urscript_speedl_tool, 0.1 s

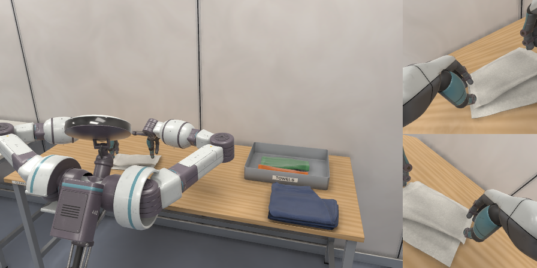R -304 923 1871, -5 100 6, 7 -6 100, 30, tips 21 33 153, 30 84 154, 6 83 154. L -539 923 1874, 7 100 6, -6 6 -100, 31, tips 21 -32 153, 30 -84 155, 6 -84 155. Base. Camera 1799, -1 40 92, 100 2 0

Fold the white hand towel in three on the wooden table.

speedl(in_tool([0.004, 0.062, -0.014, 0.14, -0.01, 0.00]), a=5) # right
rq_move(190) # right
set_thumb([0.000, 0.000, 0.000]) # right
set_index([0.000, 0.000, 0.000]) # right
set_middle([0.000, 0.000, 0.000]) # right
speedl(in_tool([0.009, -0.067, -0.012, -0.16, -0.01, -0.02]), a=5) # left
rq_move(187) # left
set_thumb([0.000, 0.000, 0.000]) # left
set_index([0.000, 0.000, 0.000]) # left
set_middle([0.000, 0.000, 0.000]) # left
set_base([0.000, 0.000, 0.00])
